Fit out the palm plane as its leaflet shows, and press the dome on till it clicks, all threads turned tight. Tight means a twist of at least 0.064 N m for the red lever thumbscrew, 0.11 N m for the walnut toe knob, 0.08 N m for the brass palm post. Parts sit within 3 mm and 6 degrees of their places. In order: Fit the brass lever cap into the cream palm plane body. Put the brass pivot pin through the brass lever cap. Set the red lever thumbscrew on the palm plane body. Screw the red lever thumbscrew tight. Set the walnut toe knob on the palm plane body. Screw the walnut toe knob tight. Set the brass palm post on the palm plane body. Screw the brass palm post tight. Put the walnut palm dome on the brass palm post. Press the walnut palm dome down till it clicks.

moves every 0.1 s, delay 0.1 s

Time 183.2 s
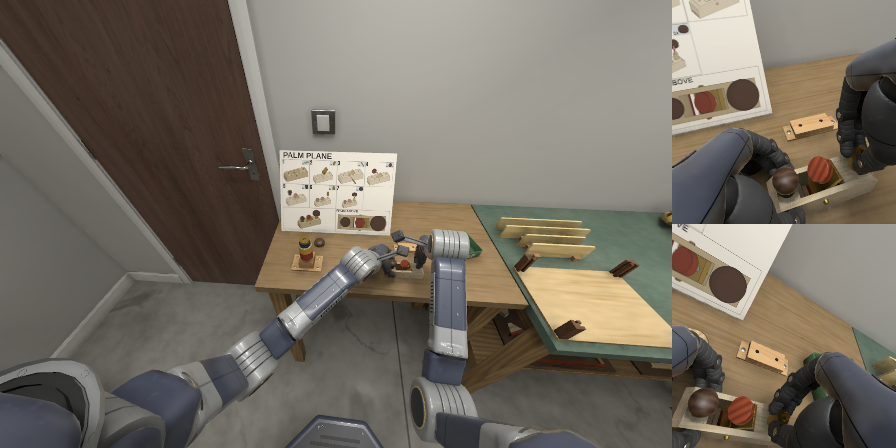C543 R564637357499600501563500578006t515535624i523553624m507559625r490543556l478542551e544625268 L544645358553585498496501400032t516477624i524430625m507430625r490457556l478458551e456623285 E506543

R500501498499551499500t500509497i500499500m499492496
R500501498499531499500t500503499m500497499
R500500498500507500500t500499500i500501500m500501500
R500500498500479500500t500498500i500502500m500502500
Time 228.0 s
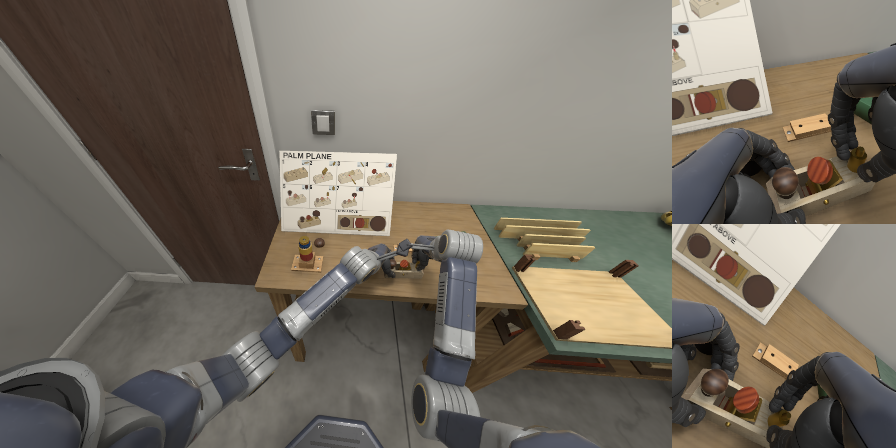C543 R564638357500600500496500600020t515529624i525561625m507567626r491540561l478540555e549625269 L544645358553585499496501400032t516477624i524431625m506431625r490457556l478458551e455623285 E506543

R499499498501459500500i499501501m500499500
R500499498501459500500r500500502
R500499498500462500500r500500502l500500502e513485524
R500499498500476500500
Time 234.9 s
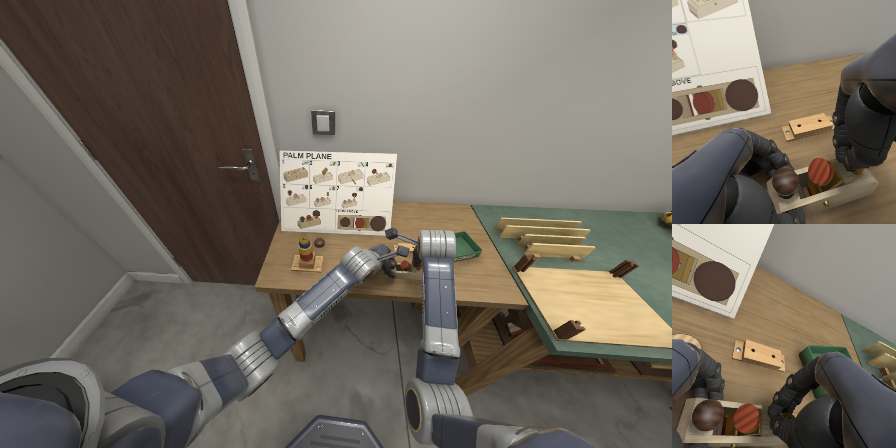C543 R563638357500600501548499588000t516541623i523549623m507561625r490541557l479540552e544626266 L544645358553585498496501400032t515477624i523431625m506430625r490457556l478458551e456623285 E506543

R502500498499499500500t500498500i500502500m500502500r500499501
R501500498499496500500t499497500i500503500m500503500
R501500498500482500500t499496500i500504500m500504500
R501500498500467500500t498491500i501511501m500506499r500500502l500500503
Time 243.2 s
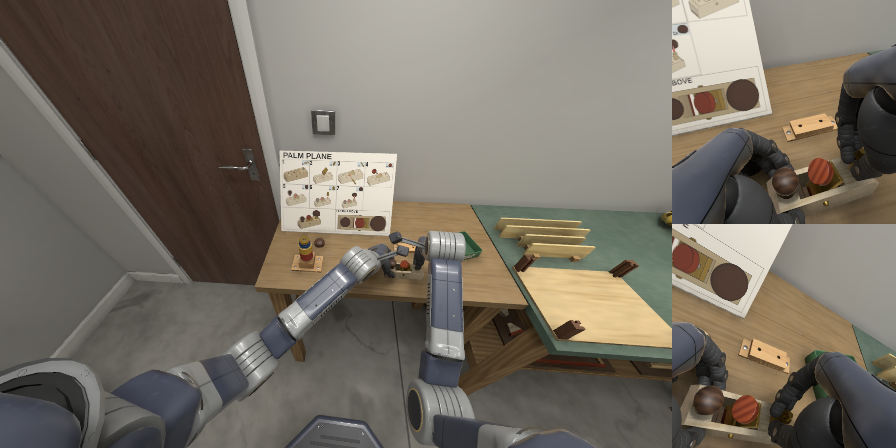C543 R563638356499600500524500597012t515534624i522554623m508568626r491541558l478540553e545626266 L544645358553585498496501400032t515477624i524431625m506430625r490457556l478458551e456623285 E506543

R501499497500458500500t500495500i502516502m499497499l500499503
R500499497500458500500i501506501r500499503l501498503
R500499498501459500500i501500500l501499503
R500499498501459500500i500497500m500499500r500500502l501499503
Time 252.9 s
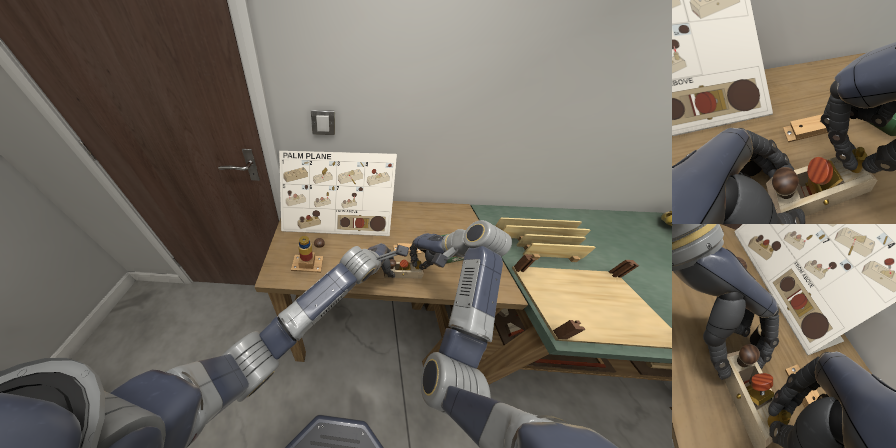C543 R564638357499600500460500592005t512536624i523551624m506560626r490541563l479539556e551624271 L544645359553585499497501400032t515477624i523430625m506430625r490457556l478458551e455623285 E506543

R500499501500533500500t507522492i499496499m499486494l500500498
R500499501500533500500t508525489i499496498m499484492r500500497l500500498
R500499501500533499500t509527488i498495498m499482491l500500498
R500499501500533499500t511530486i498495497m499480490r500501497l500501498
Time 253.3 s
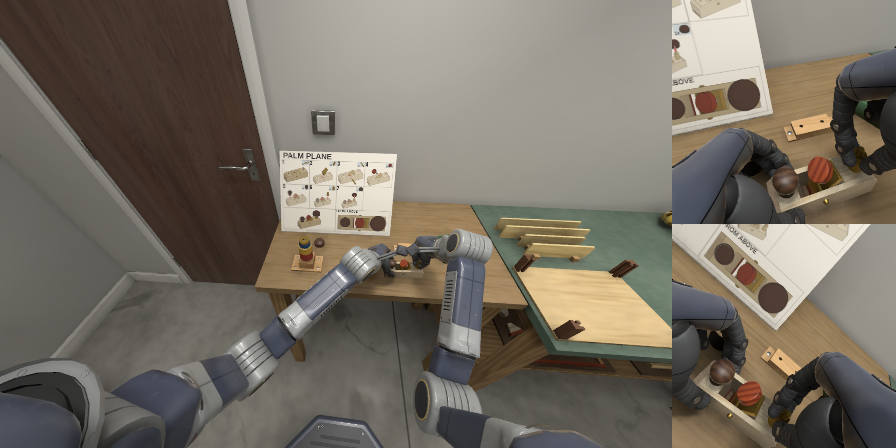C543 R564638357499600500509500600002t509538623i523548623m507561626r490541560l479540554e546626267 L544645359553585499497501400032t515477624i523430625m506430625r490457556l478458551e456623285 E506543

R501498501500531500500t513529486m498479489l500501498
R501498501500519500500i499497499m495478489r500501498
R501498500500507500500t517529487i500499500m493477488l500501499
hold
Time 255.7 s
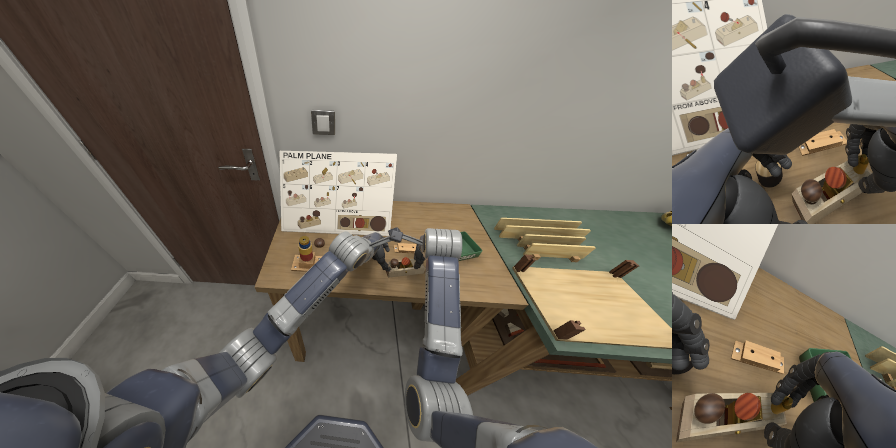C543 R564636357499600500544500590027t516530624i525567625m504576626r490541562l478540556e543625268 L536628359553585499497500400054t515488625i524419626m506419625r490459564l478460558e454621288 E506543

R481479507500496500500i497506501m503492498r500500502l500500502 L464457503r500501501e488491515
R468483511500493500500t499492500i496511500m504497498r500500502 L454468504l501500501
R456488516500491500500t500484500i496521499m505505498 L445480505
R447492520500489500500t500485500i495522498m506506497l501500501 L441489505
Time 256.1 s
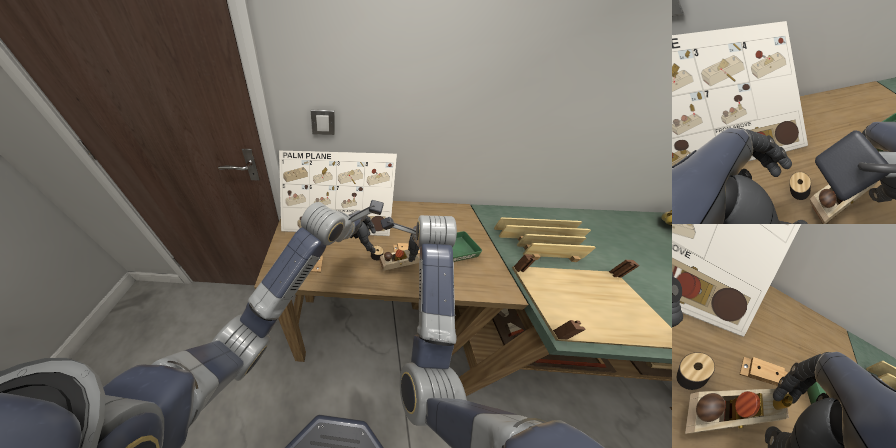C543 R553628362499600500537500593036t515525624i523576625m507576625r490541565l478539559e540621274 L518611361553585499497501400054t515488625i524419626m506419625r490460566l479460559e447619291 E506543

R444497521500487500500i501505500m500506500 L439496506
R445499521500487500500i501495501m499499501r500499501 L439500506l500501500
R445499521500487500500i501492501 L439501506
R445499520501487500500i501495501m498498501 L440502505
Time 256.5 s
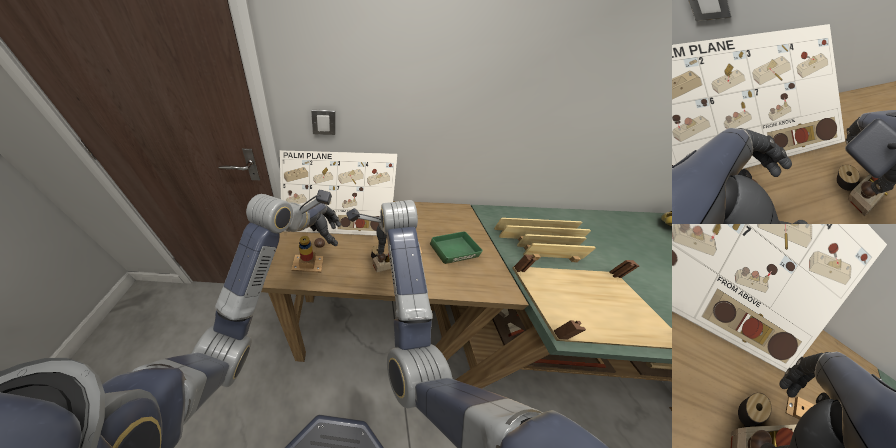C543 R529627372500600499518501598056t515513624i522584625m508583625r490540566l479539559e534615281 L492610364553585499496501400054t515488625i524419626m506419625r490460566l479461559e439621287 E506543

R445500520501488500500 L443504505
R445501521501488501500 L449505505
R446504521501487501500 L464505503
R449509520500487500500 L479503501
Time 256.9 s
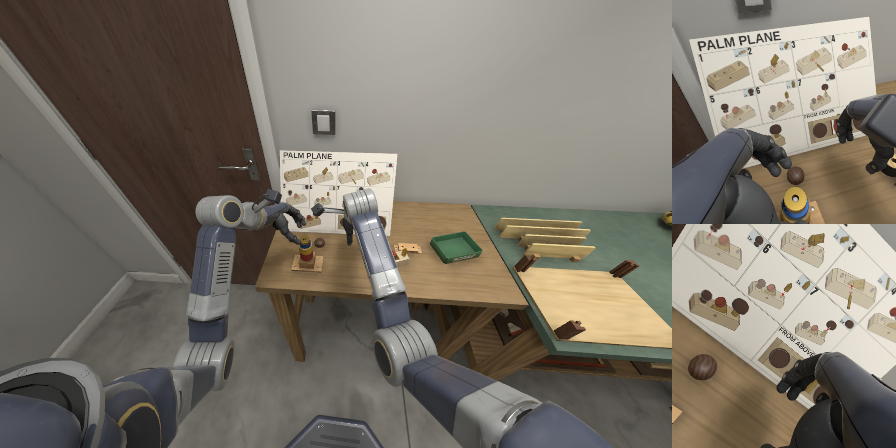C543 R505628382500600499499501600054t515512624i523581626m506581625r490540566l479539559e528605288 L468612367553585498496500400054t515488625i524419626m506419625r490460566l479461559e433622284 E506543

R455516517500489501500 L491501500
R464522513501491501500
R477520508501494501500
R488514504501497501500
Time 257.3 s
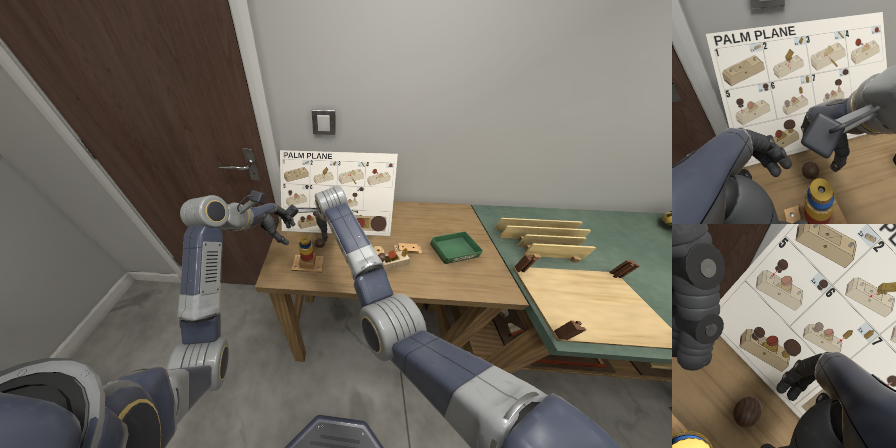C543 R486636389501600498483502599054t515512624i523581626m506581625r490540566l479539559e523596294 L464612367553585498496500400054t515488625i524419626m506419625r490460566l479461559e433622284 E506543

R496507501
R500502499
hold
hold
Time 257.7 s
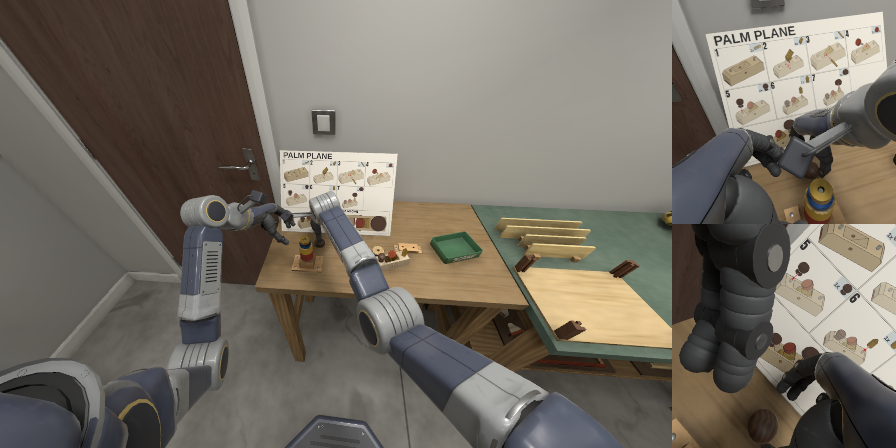C543 R484638390500600499482501598054t515512624i523581626m506581625r490540566l479539559e523595294 L464612367553585498496500400054t515488625i524419626m506419625r490460566l479461559e432622284 E506543

hold
hold
R502499498
R503499498
hold
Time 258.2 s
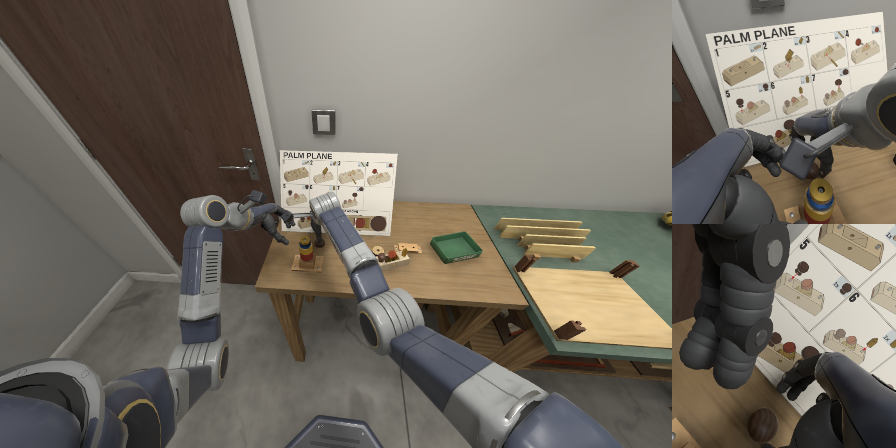C543 R484638390500600499482501598054t515512624i523581626m506581625r490540566l479539559e523595294 L464612367553585498496500400054t515488625i524419626m506419625r490460566l479461559e432622284 E506543

hold
hold
R502502499t500502500i500499500m500499500
R502506500t500507500i500497500m500497500r500501498l500500499
R502512500t500502500i500499500m500499500r500501500l500499500
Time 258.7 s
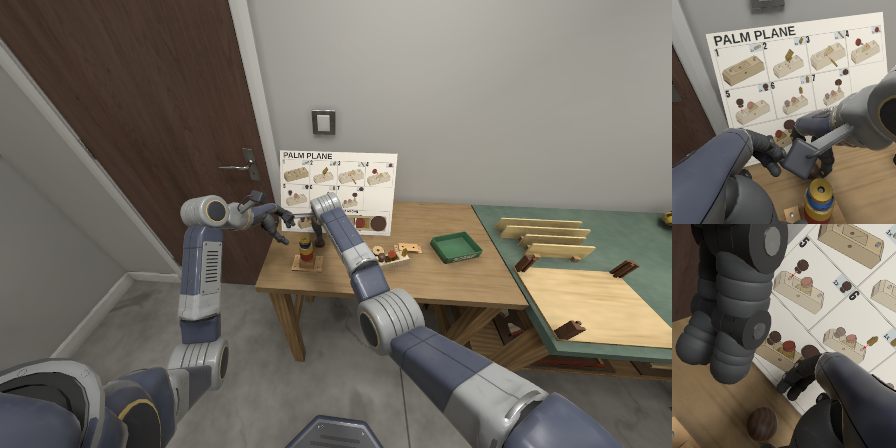C543 R485640390500600499482501598051t515514624i523580626m506580625r490540566l479539559e523596294 L464612367553585498496500400054t515488625i524419626m506419625r490460566l479461559e432622284 E506543

R502516501t500505500i500497500m500497500r500500499l500500499
R502516500t500499500i500499500m500499500r500500501l500500501
R502512499
R501509498
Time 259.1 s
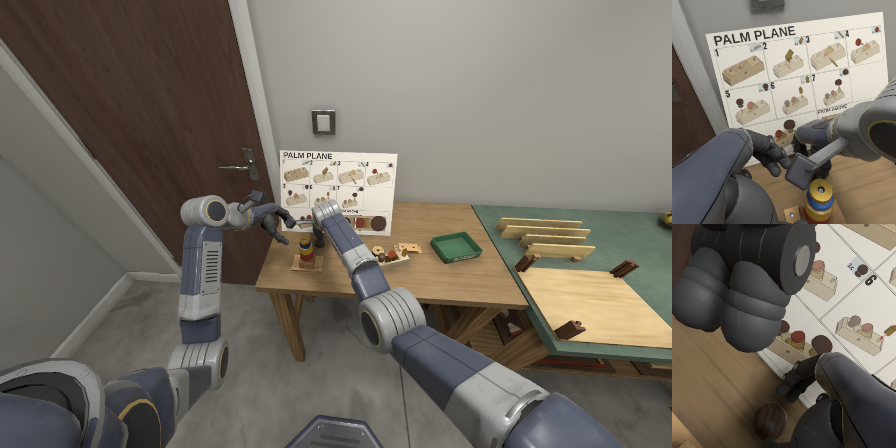C543 R485647391500600499482501598047t515516624i523578626m506578625r490540566l478539560e524595294 L464612367553585498496500400054t515488625i524419626m506419625r490460566l479461559e432622284 E506543

R501505498t500504500i500495500m500496500
Ri500494500m500495500
R501500499i500494500m500495500
Rt500504500i500494500m500495500
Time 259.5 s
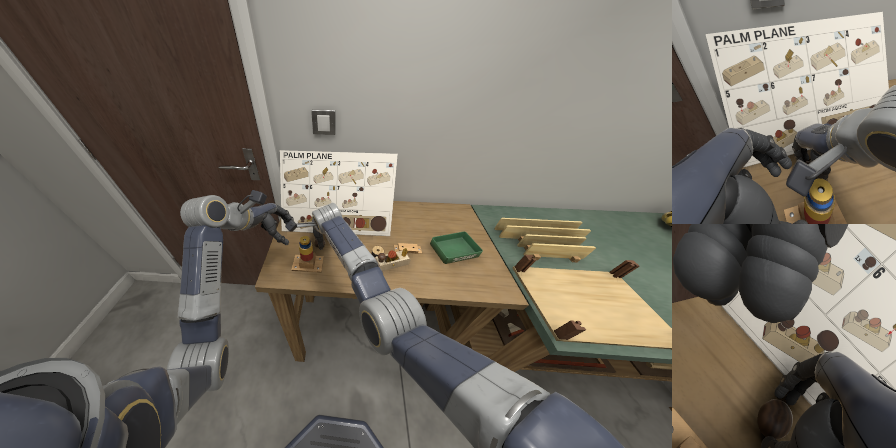C543 R485648391500600499482501598039t515520624i523573626m506574625r490540566l478539560e524595294 L464612367553585498496500400054t515488625i524419626m506419625r490460566l479461559e432622284 E506543

Ri500494500m500495500
Rt500499500i500498500m500495500
Rm500495500
Rt500503500i500496499m500499500
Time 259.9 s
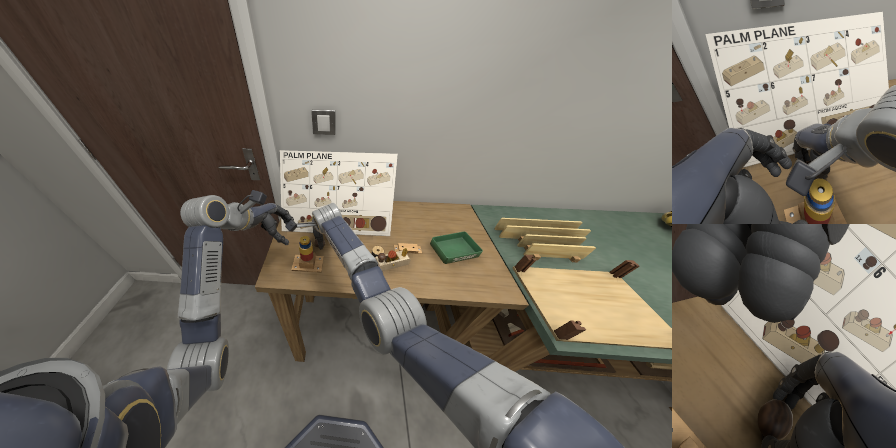C543 R485648391500600499482501598036t515518624i523570626m506569626r490540566l478539560e524595294 L464612367553585498496500400054t515488625i524419626m506419625r490460566l479461559e432622284 E506543

Rt500509499i500494499m500499499r500500499l501500499
R501499498r500500497l501500497
Rt501510498m500498499
Rr500500497l501500497
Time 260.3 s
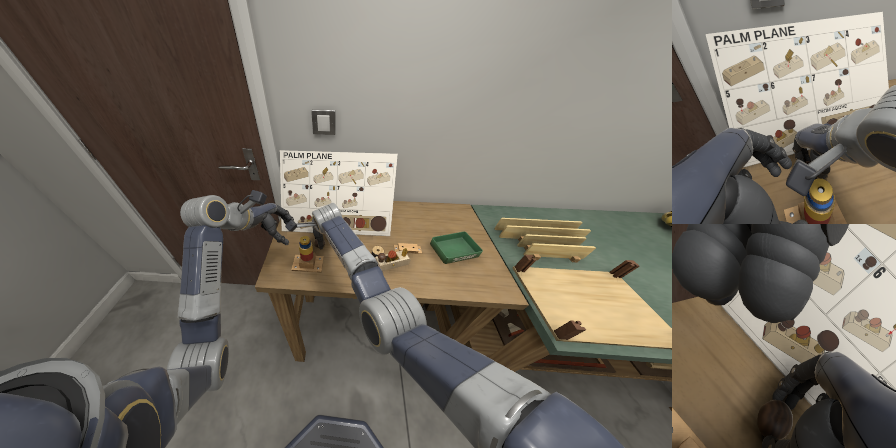C543 R485648391500600499482501598034t515520624i524569626m506569625r490540564l479539557e524595294 L464612367553585498496500400054t515488625i524419626m506419625r490460566l479461559e432622284 E506543

R501496498i499494498m500497499r500500497l501500497
R502492498
R507487497500498500500r500500497l500500498
R515484494500494500500r500501497l500500498
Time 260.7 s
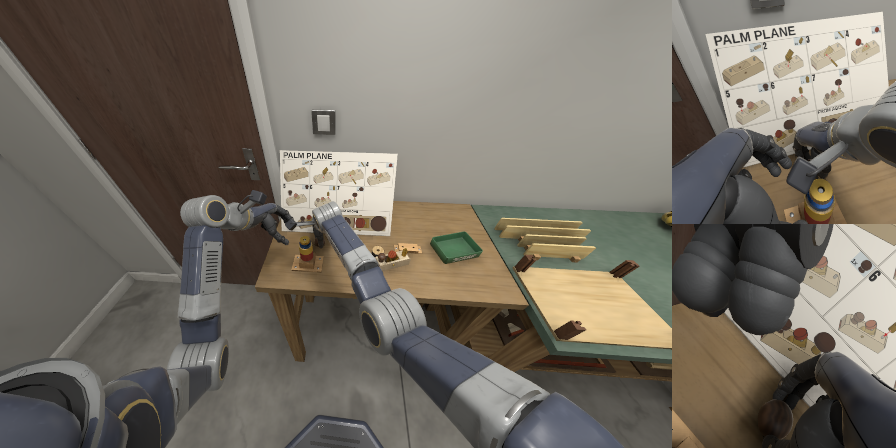C543 R486645390500600499481501598033t515520624i524568625m506569625r490540561l479539555e524597293 L464612367553585498496500400054t515488625i524419626m506419625r490460566l479461559e433622284 E506543

R531484490500487500500 L502499498
R545484487500481500500r500501498l500501498e519523491 Le496499501
R554485484500476500500t501511498i499494499m500497499r500501498e523519494
R559486483500473500500t502512498i499493499m500496499
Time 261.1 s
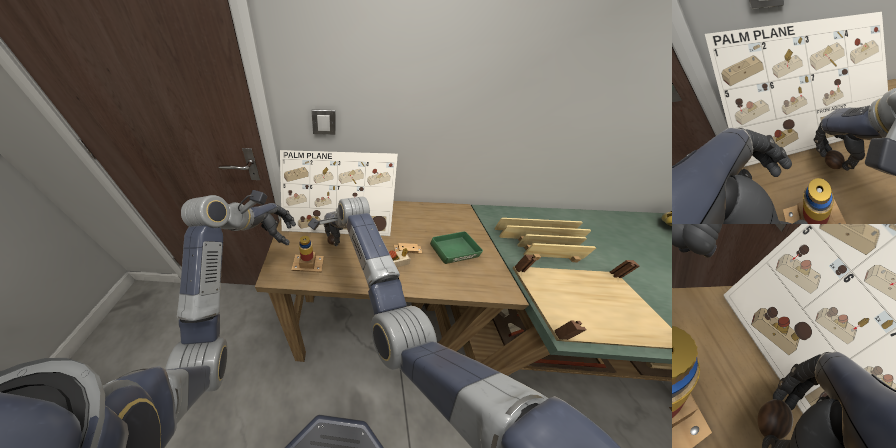C543 R503638385501600500455500590033t515520624i524568625m506568625r490541558l479540552e532606289 L464612367553585498496500400054t515488625i524419626m506419625r490460566l479461559e431621284 E506543

R560486483500472500500r500501498l500501499
R560486483499472500500t502512498
R560486483499472500500r499501499l500501499
R559485483500472500500
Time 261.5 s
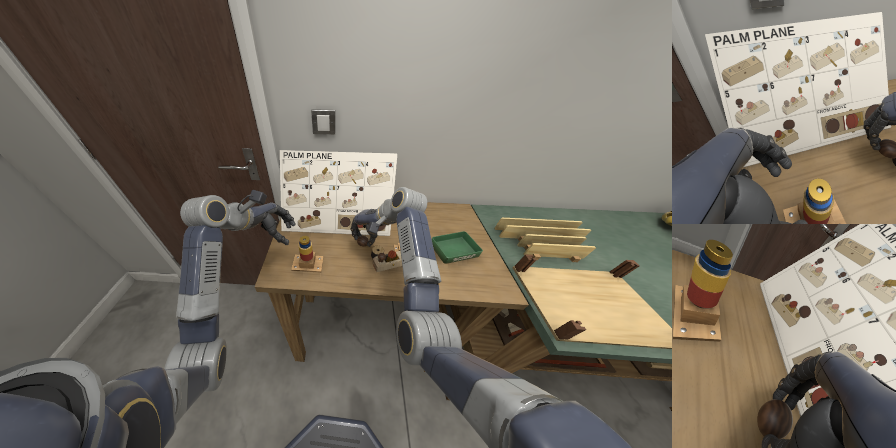C543 R529633378501600500423500563033t516521624i524569626m506568625r490542556l478541551e545607292 L464612367553585498496500400054t515488625i524419626m506419625r490460566l479461559e431621284 E506543

R558486482499472500500
R556488483499474500500
R545493487499480500500
R532498490499487500500
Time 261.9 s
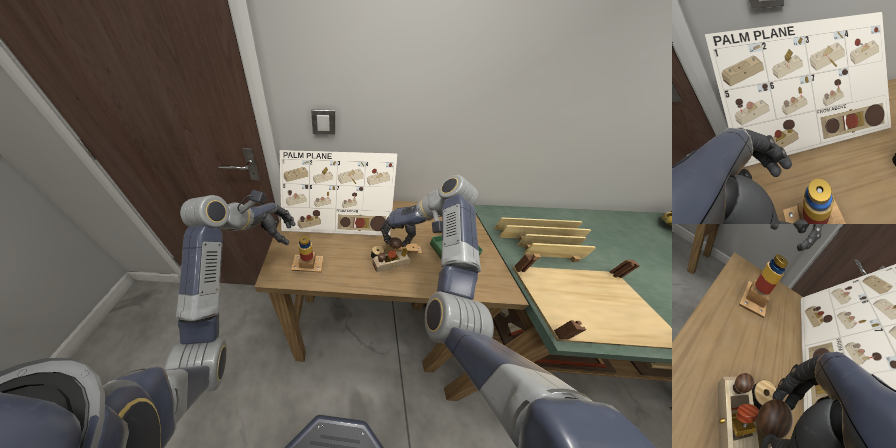C543 R552628371501600501405500531033t516521624i524569626m506568625r489543556l478541551e559601297 L464612367553585498496500400054t515488625i524419626m506419625r490460566l479461559e431621284 E506543

R517502494499493500500
R506503497
hold
R500500499
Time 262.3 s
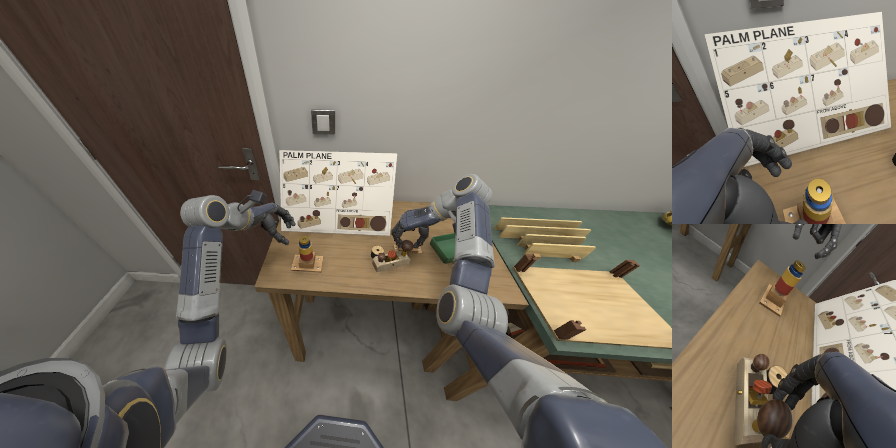C543 R556629370500600500403500525033t516521624i524569626m506568625r489543556l478541551e562599298 L464612367553585498496500400054t515488625i524419626m506419625r490460566l479461559e431621284 E506543

hold
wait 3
R499499499
hold
hold
